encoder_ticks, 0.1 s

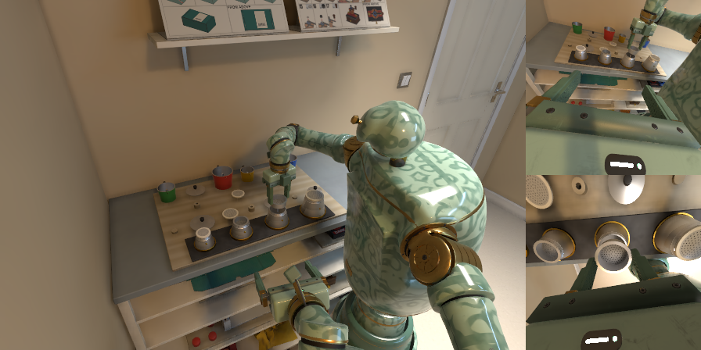R joints 84 58 -61 136 -136 136 -92, 357 -229 995, 0 0 -100, -88 -48 0, 61. L joints 37 78 -22 128 -57 55 -68, 401 181 1089, 16 -94 -32, -98 -17 2, 110. Torso joints 279. Base. Camera 487 629 1637, -7 -84 -53, -100 8 0
3004,2703,1349,3595,505,3590,997,61,2464,2940,1803,3506,1397,2678,1269,110,279,0,0,2048

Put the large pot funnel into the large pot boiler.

2975,2707,1342,3601,493,3563,1009,51,2462,2941,1803,3506,1399,2677,1267,110,279,0,0,2048
